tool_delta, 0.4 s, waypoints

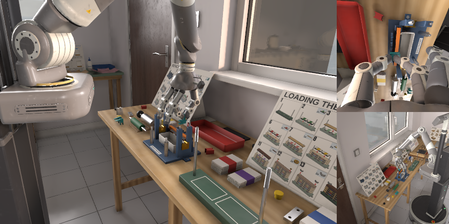R 68 319 923, -2 100 0, -87 -2 -50, 0, tips 0 -14 175, 30 95 176, 0 10 177, -30 94 176. Base. Camera 463, 0 32 95, 100 -2 0

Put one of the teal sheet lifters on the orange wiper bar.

R491515475500498525499t500503499i500500500m500494498r500500500 B500500500
